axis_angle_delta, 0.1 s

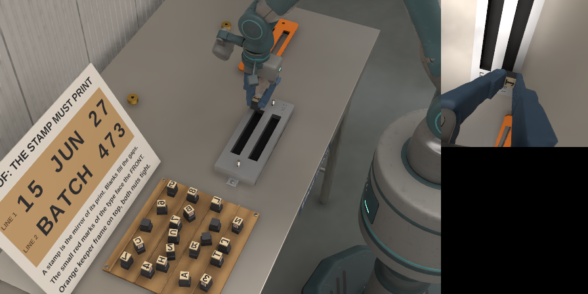R 467 -175 62, 1 -1 -100, 94 -33 1, 17. Base. Camera 446 913 1129, 6 -65 -76, -100 -10 0

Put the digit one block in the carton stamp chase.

position: 0.0 0.2 0.0; gripper: 1.2
base: 0.0 0.0 0.0
